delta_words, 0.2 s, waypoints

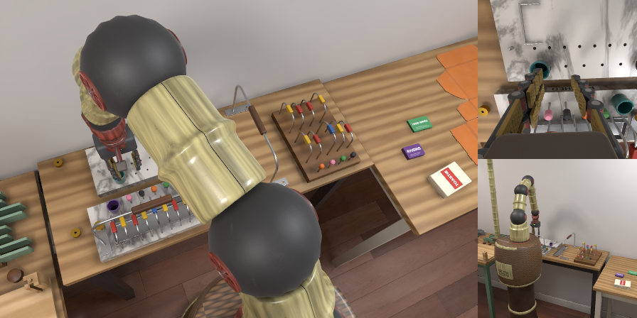R -225 934 431, 1 100 -1, 92 0 40, 44. Base. Camera 1005, 9 89 45, 99 -10 0

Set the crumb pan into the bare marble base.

R right 100 up 20 away 10 tipaway 0 open 32 B501500500
